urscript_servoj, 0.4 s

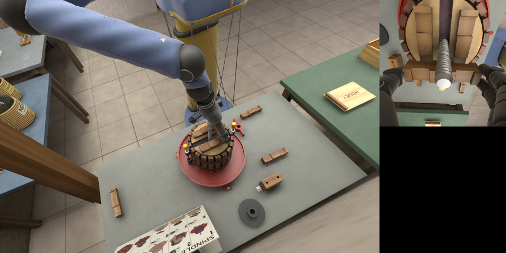R joints 93 63 -112 115 -60 2 -35, 646 -342 1004, 2 26 -97, -100 10 1, 134, tips 0 -80 177, 15 77 178, -15 77 179. Torso joints 880. Base. Camera 993 -583 1631, -54 18 -82, 47 87 -11
servoj([1.6271, 1.1045, -1.9473, 2.0004, -1.0531, 0.0379, -0.6084])
rq_move(30)
set_thumb([0.000, -0.080, 0.177])
set_index([0.015, 0.077, 0.178])
set_middle([-0.015, 0.077, 0.179])
set_torso([0.880])
set_base([0.000, 0.000, 0.0000])

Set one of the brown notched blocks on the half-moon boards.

servoj([1.6196, 1.1076, -1.9477, 2.0015, -1.0442, 0.0238, -0.6097])
rq_move(56)
set_thumb([0.000, -0.057, 0.181])
set_index([0.015, 0.056, 0.181])
set_middle([-0.015, 0.058, 0.182])
set_base([0.000, 0.000, -0.0002])
